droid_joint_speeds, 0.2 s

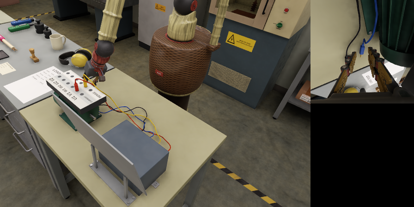R joints 4 34 26 99 107 -22 -10, 614 -142 51, 20 -38 -91, 94 -20 29, 36. Torso joints 334. Camera 1095 699 757, -60 -47 -65, -67 74 7

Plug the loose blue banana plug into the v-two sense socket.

[0.00, 0.06, 0.05, -0.07, -0.09, 0.02, 0.05, 0.73, 0.000]
